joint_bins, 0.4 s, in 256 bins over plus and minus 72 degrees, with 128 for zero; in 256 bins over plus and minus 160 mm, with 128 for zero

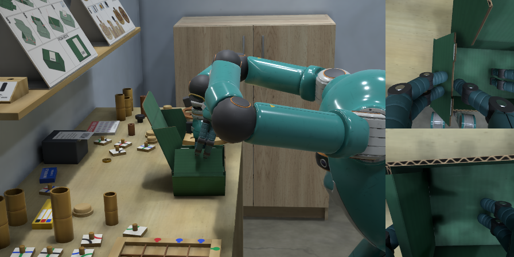R joints 120 58 -75 108 96 -90 -15, 488 -97 20, 1 -2 -100, -4 100 -2, 76, tips 0 -45 146, 12 49 146, -12 47 146. L joints 126 57 -63 117 -88 100 1, 476 70 125, 28 0 -96, 4 -100 1, 9, tips 0 13 146, 12 -11 146, -12 -14 146. Torso joints 312. Base. Camera 367 1558 635, 8 -95 -29, -100 -8 -3

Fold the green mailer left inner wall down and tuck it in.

128 128 128 128 128 128 128 125 128 128 128 128 128 128 128 128 128 109 163 149 140 140 104 112 65 128 133 128 128 123 129 128 123 128 128 128 128 128
